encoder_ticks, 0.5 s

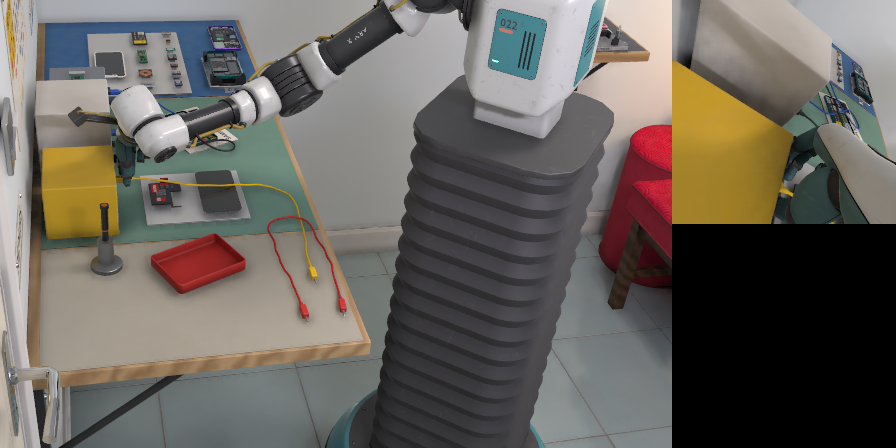R joints 18 42 66 6 -108 121, 322 -646 58, 3 -4 -100, -78 -63 0, 21, tips 15 29 124, 24 65 125, 6 65 125, -10 40 64, -21 40 57. Torso joints 436. Base. Camera 1535 390 1020, -75 -36 -56, -48 87 8
2258,2530,2798,2122,818,3421,21,15,29,124,24,65,125,6,65,125,-10,40,64,-21,40,57,436,0,0,2048

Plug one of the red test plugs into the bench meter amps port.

2112,2580,3022,2142,805,3415,24,15,27,124,24,66,125,6,67,126,-10,40,66,-21,40,59,436,0,0,2048
